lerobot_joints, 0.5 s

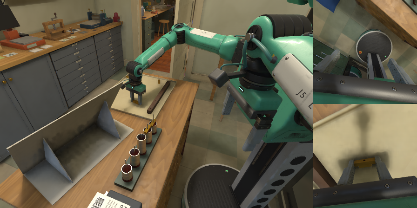R joints 93 53 -111 96 -90 71 -9, 598 -329 20, -1 0 -100, 80 -61 -1, 45. L joints 111 54 -72 136 125 -104 88, 332 208 330, 0 0 -100, 0 -100 0, 110. Torso joints 643. Base. Camera 556 487 614, -8 -80 -60, -100 7 3
{"right_j1.pos": 93.0, "right_j2.pos": 52.6, "right_j3.pos": -111.0, "right_j4.pos": 96.4, "right_j5.pos": -90.1, "right_j6.pos": 71.3, "right_j7.pos": -9.2, "right_grip.pos": 41, "left_j1.pos": 111.2, "left_j2.pos": 54.2, "left_j3.pos": -72.0, "left_j4.pos": 136.0, "left_j5.pos": 124.7, "left_j6.pos": -104.1, "left_j7.pos": 88.2, "left_grip.pos": 100, "t1.pos": 642.9, "forward.pos": 0.0, "left.pos": 0.0, "turn_left.pos": 0.0}

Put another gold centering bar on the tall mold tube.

{"right_j1.pos": 96.2, "right_j2.pos": 53.8, "right_j3.pos": -111.5, "right_j4.pos": 97.7, "right_j5.pos": -88.4, "right_j6.pos": 73.0, "right_j7.pos": -11.8, "right_grip.pos": 32, "left_j1.pos": 111.5, "left_j2.pos": 54.1, "left_j3.pos": -71.8, "left_j4.pos": 135.7, "left_j5.pos": 125.1, "left_j6.pos": -104.3, "left_j7.pos": 88.2, "left_grip.pos": 100, "t1.pos": 640.2, "forward.pos": -0.1, "left.pos": -0.2, "turn_left.pos": 0.0}
